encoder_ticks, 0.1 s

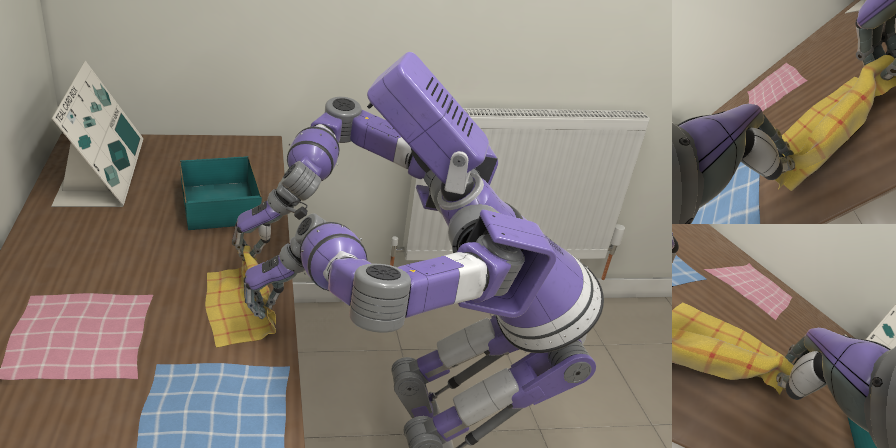R joints 136 45 -102 118 56 -73 80, 559 -116 71, 3 0 -100, 100 0 3, 0, tips 18 49 119, 21 63 125, 4 58 125, -12 56 122. L joints 141 38 -107 120 57 -74 89, 537 78 72, 3 0 -100, -100 0 -3, 0, tips 16 -34 124, 21 -48 125, 5 -46 125, -13 -47 122. Torso joints 272. Base. Camera 551 1277 1051, -11 -84 -54, -99 10 6
3597,2562,892,3388,2683,1221,2961,0,18,49,119,21,63,125,4,58,125,-12,56,122,3656,2486,832,3418,2698,1205,3064,0,16,-34,124,21,-48,125,5,-46,125,-13,-47,122,272,0,0,2048

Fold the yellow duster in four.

3642,2560,899,3380,2726,1212,2941,0,18,65,111,20,45,119,4,50,121,-12,56,122,3690,2486,858,3403,2740,1191,3036,0,19,-67,109,19,-29,116,5,-37,120,-13,-48,122,272,0,0,2048
